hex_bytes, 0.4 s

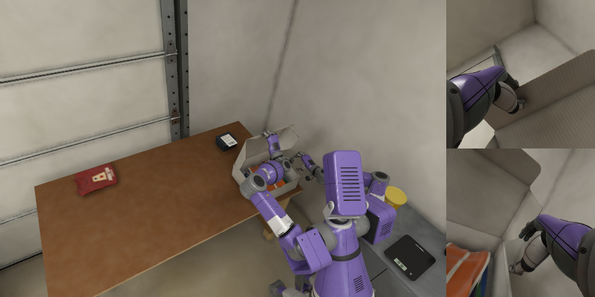R 553 1189 1113, -31 79 53, -17 -59 79, 64, tips 15 7 124, 21 86 125, 4 86 125, -12 86 122. L 321 974 1121, -35 27 90, 14 96 -23, 0, tips 16 -39 124, 22 -53 125, 4 -52 126, -13 -53 122. Base. Camera 1390, 5 70 71, 100 -8 0

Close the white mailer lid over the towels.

8008008008008008005458008008008008008008008008008008008008068658059137ED820FFF8008008008008008007FB8147FA800800800800800800
